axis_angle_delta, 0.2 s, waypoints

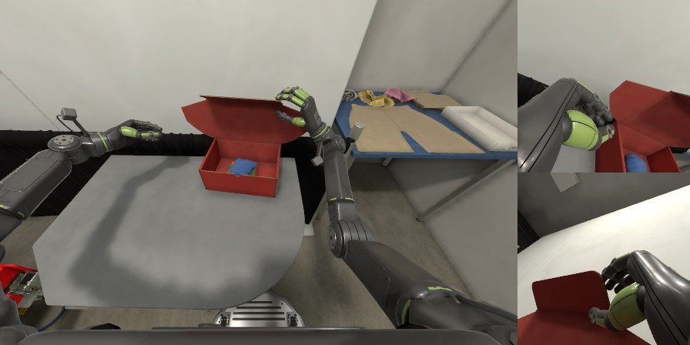R 619 -65 1099, 47 88 4, -12 2 99, 37, tips 15 21 124, 22 74 125, 4 73 126, -13 73 122, -28 75 109. L 604 350 1011, 18 -95 -27, -98 -19 1, 3, tips 15 -38 124, 21 -57 125, 4 -56 125, -12 -57 121, -28 -59 109. Base. Head 0 48. Camera 102 2 1361, 67 0 -74, 0 -100 0

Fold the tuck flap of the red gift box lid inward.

right position: -0.6 -2.0 0.6; rotation: 0.18 0.96 -0.20 4.4; gripper: 4.5; thumb: 0.1 -0.5 0.0; index: -0.1 0.5 0.0; middle: 0.0 0.3 0.0; ring: 0.0 0.5 0.0; little: 0.0 0.4 0.0
left position: 0.0 0.0 0.0; rotation: 0.61 -0.41 -0.68 0.3; gripper: 0.4; thumb: 0.0 0.0 0.0; index: 0.0 0.0 0.0; middle: 0.0 0.0 0.0; ring: 0.0 -0.2 0.0; little: 0.0 0.0 0.0
base: 0.0 0.0 0.0
